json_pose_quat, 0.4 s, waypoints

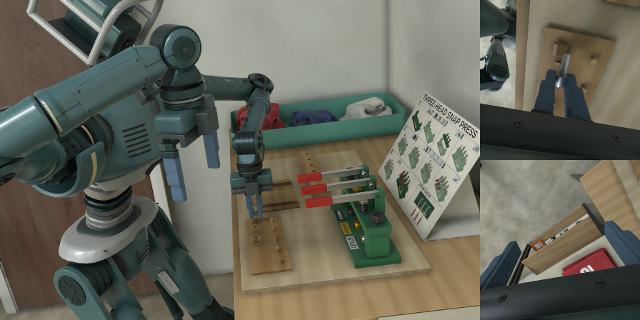R 383 -260 410, 0 0 -100, 0 100 0, 110. L 266 207 68, 0 0 -100, 92 39 0, 13. Base. Camera 763 -889 735, -40 83 -39, 92 38 -12
{"right": {"position": [0.383, -0.260, 0.410], "rotation": [0.001, 0.000, -1.000, 0.000], "gripper": 0.110}, "left": {"position": [0.266, 0.207, 0.068], "rotation": [0.001, -0.554, -0.832, -0.002], "gripper": 0.013}, "base": [0.000, 0.000, 0.000]}

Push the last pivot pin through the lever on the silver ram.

{"left": {"position": [0.383, 0.187, 0.181], "rotation": [0.001, -0.551, -0.834, -0.001], "gripper": 0.010}}
